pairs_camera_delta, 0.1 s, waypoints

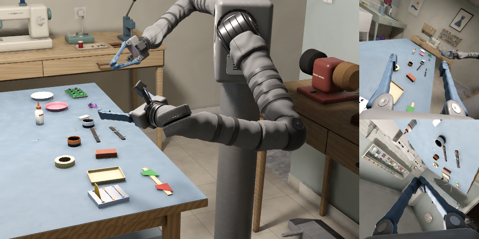R -249 -211 2093, -55 52 -65, 58 80 14, 0. L -167 -50 1562, -65 -22 73, 71 -51 48, 124. Camera 765, 2 -93 -36

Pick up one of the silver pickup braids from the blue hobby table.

R: position x=-16 y=+14 z=-14 rotation rx=+4.6 ry=+1.7 rz=+5.5 | L: position x=+0 y=+0 z=+0
